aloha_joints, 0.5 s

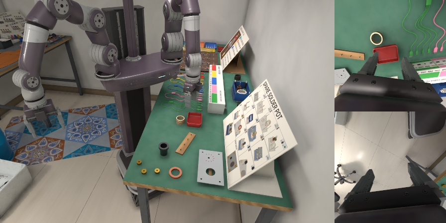R joints 60 13 38 96 0 33 -60, 238 -500 939, 0 0 -100, 0 100 0, 94. L joints -10 5 42 117 -4 16 44, 319 148 912, 0 2 -100, -49 87 2, 64. Torso joints 722. Base. Camera 1022 -396 1482, -70 40 -58, 50 87 0
[-0.172, 0.085, 0.736, 2.042, -0.077, 0.277, 0.764, 0.68, 1.050, 0.227, 0.669, 1.671, -0.003, 0.575, -1.047, 1.00, 0.722, 0.000, 0.000, 0.000]

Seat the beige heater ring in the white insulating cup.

[-0.374, 0.242, 0.790, 1.919, -0.017, 0.188, 1.095, 0.68, 1.050, 0.225, 0.669, 1.672, -0.001, 0.576, -1.050, 1.00, 0.722, 0.000, 0.000, 0.000]
